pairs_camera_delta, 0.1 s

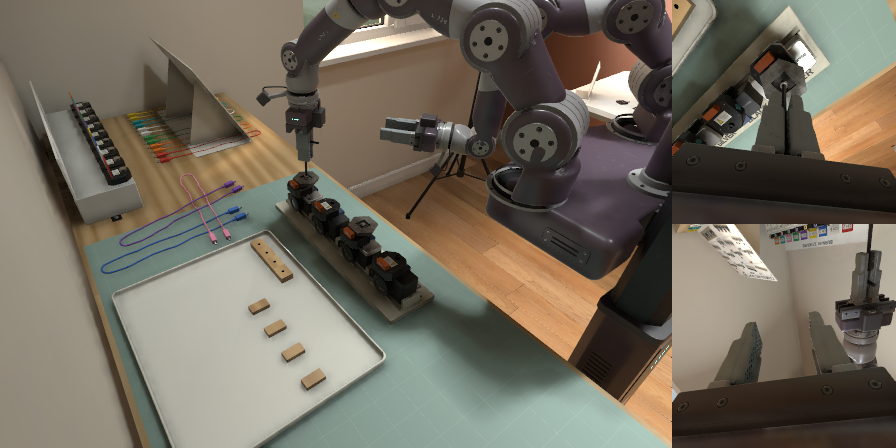R 128 -235 1051, -95 -19 25, -31 59 -74, 50. L -71 -164 995, 0 78 62, 30 -59 75, 8. Base. Camera 657, 0 -79 -62

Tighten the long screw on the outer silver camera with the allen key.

R: position x=+0 y=+0 z=+0 | L: position x=+0 y=-3 z=-3 rotation rx=+0.0 ry=-14.3 rz=-11.0 grip=-8 | base forward=+0 left=+0 turn_left=+0.0
